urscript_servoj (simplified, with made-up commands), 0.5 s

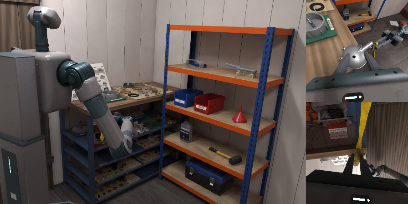R joints 12 24 -30 100 -75 47 -61, 537 14 846, 23 97 -7, -94 24 26, 21. L joints 96 61 -116 129 -124 34 50, 556 181 939, 42 -52 -75, -60 -78 20, 58. Torso joints 718. Base. Camera -823 -1152 1470, 84 47 -28, 50 -86 4
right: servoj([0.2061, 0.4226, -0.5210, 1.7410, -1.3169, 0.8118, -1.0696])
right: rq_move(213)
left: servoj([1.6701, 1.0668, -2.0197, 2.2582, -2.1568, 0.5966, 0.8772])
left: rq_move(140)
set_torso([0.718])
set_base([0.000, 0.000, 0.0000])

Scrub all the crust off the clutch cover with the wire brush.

right: servoj([0.1997, 0.4214, -0.5191, 1.7502, -1.3179, 0.8018, -1.0624])
right: rq_move(254)
left: servoj([1.5694, 1.1100, -2.0575, 2.2159, -2.3892, 0.4159, 0.6622])
set_torso([0.715])
set_base([0.000, 0.000, -0.0004])
